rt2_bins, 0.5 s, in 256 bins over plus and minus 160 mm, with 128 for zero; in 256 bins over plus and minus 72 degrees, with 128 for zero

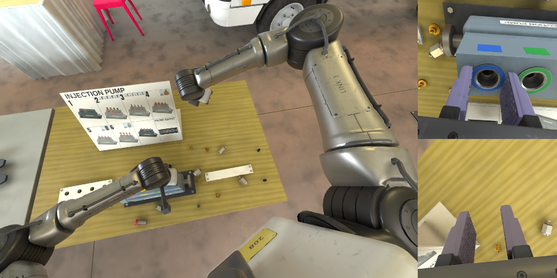R 553 -240 267, 24 -42 -87, -86 -51 0, 33. L 357 56 173, 0 0 -100, 51 86 0, 36. Base. Camera 207 -33 786, 31 -22 -93, -57 -82 0

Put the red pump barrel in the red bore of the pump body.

0 128 128 128 128 128 128 167 126 141 138 128 128 41 63 128 128 128
